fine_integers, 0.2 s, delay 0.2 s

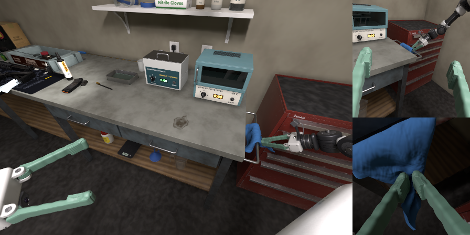R 439 -668 838, 69 33 -64, 43 -91 0, 5. L 420 81 1167, 7 -99 -7, -100 -7 -3, 124. Camera 192 -35 1459, 67 -31 -67, -42 -91 0
43864,-66786,83793,-26276,-5858,-12218,471,42042,8111,116658,13034,-12447,12469,12400

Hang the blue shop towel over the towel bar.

43652,-67056,83799,-26254,-5883,-12170,4992,42047,8107,116657,13034,-12448,12469,12400
